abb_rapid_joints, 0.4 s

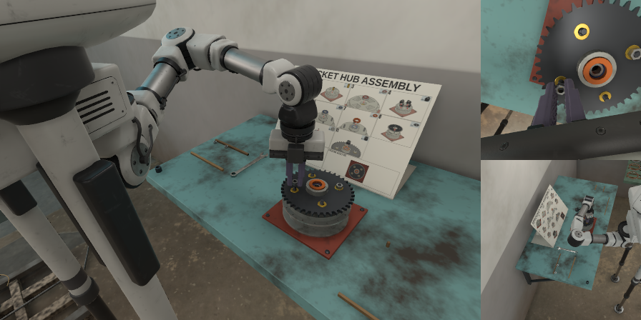R joints -18 109 84 130 72 83 -127, 474 -271 116, 1 1 -100, 26 -96 0, 12. Torso joints 597. Base. Camera 3 -415 500, 71 44 -55, 47 -88 -9
MoveAbsJ [-18.2,109.1,84.3,130.1,72.0,82.6,-126.9], vmax, fine, tool0;
g_MoveTo 11.8;
Set_torso [596.7];
Set_base [0.0,0.0,0.0];

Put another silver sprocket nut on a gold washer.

MoveAbsJ [-17.9,108.8,85.1,130.5,72.9,82.1,-127.3], vmax, fine, tool0;
g_MoveTo 0.2;
Set_base [-0.1,0.0,0.0];
